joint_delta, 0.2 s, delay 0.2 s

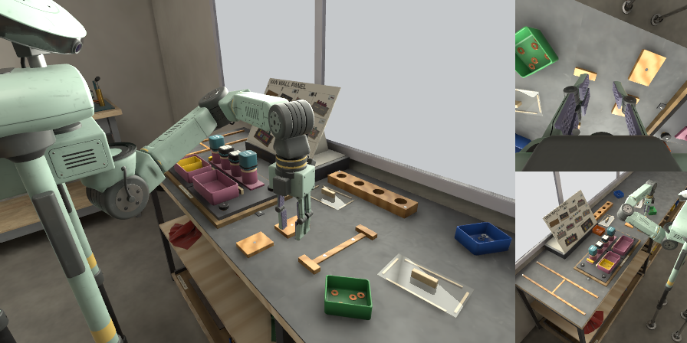R joints -17 111 77 113 65 94 -117, 529 -293 107, -1 1 -100, -30 95 1, 40. Torso joints 582. Base. Camera 163 -751 514, 48 77 -42, 83 -55 -7

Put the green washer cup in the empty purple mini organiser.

R689497581340538483296500 B500500500
